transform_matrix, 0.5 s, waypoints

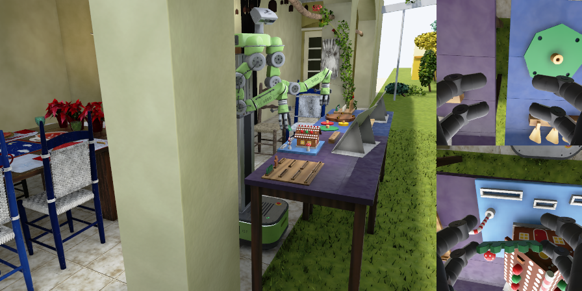R 266 -123 950, 19 -12 -97, -7 99 -13, 73, tips 18 -44 147, 18 44 146, -18 46 146, -18 -46 146. L 395 501 1000, 0 0 -100, 0 100 0, 46, tips 18 31 131, 18 -31 131, -18 -30 131, -18 31 131. Base. Camera 890 -2220 1447, -46 84 -27, 88 47 -4
right matrix: -0.980 -0.068 0.189 0.266 -0.092 0.989 -0.118 -0.123 -0.179 -0.133 -0.975 0.950; gripper: 0.073; thumb: 0.018 -0.044 0.147; index: 0.018 0.044 0.146; middle: -0.018 0.046 0.146; ring: -0.018 -0.046 0.146
left matrix: -1.000 -0.005 0.001 0.395 -0.005 1.000 -0.004 0.501 -0.001 -0.004 -1.000 1.000; gripper: 0.046; thumb: 0.018 0.031 0.131; index: 0.018 -0.031 0.131; middle: -0.018 -0.030 0.131; ring: -0.018 0.031 0.131
base: 0.000 0.000 0.000

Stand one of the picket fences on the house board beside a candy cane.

right matrix: -0.952 -0.030 -0.304 0.250 -0.042 0.999 0.033 0.005 0.303 0.044 -0.952 0.905; thumb: 0.018 -0.045 0.147; index: 0.018 0.045 0.146; middle: -0.018 0.034 0.146; ring: -0.018 -0.034 0.146
left matrix: -1.000 0.005 0.002 0.396 0.005 1.000 -0.003 0.502 -0.002 -0.003 -1.000 0.999; gripper: 0.047; middle: -0.018 -0.031 0.131
